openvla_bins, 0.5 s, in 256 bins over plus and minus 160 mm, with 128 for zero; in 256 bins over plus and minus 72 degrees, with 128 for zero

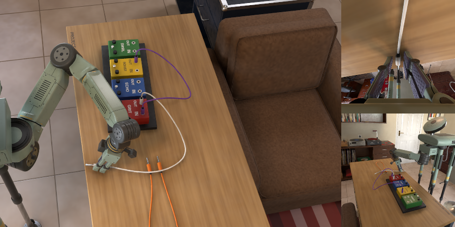R -251 182 1718, -44 51 74, -6 80 -59, 27. Base. Camera 1540, 6 -58 -81

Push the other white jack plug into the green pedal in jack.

128 128 128 128 128 128 0 128 128 128
